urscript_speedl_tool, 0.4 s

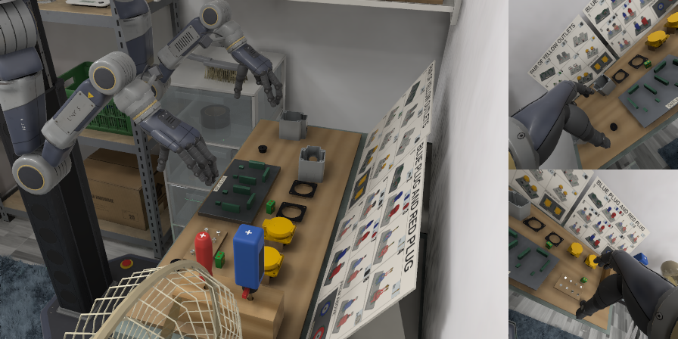R -145 538 810, 4 100 -1, 95 -4 -31, 96, tips 15 -12 123, 21 106 124, 4 106 125, -13 107 122, -28 104 102. L -2 546 1168, 3 100 -2, -88 4 47, 96, tips 15 10 123, 24 -103 125, 6 -104 125, -10 -40 67, -21 -38 61. Base. Camera 743, -1 55 83, 100 1 0

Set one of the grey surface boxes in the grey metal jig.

speedl(in_tool([0.000, 0.000, 0.000, 0.00, 0.00, 0.00]), a=5) # right
rq_move(0) # right
set_thumb([0.000, 0.000, 0.000]) # right
set_index([0.000, 0.000, 0.000]) # right
set_middle([0.000, 0.000, 0.000]) # right
set_ring([0.000, 0.000, 0.000]) # right
set_little([0.000, 0.000, 0.000]) # right
speedl(in_tool([0.005, -0.098, 0.038, -0.02, 0.03, 0.72]), a=5) # left
rq_move(0) # left
set_thumb([0.000, 0.000, 0.000]) # left
set_index([0.000, 0.000, 0.000]) # left
set_middle([0.000, 0.000, 0.000]) # left
set_ring([0.000, 0.000, 0.000]) # left
set_little([-0.001, -0.001, -0.002]) # left
set_base([0.000, 0.000, 0.000])
